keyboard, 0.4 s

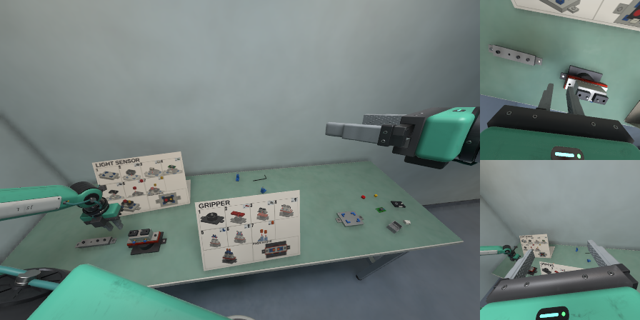R 201 131 256, -51 32 80, 86 11 51, 110. L -516 635 333, -1 100 -1, 98 1 20, 27. Base. Head 15 40. Camera 1638, 0 64 77, 100 0 0

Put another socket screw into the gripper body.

L> a48 f8 q28
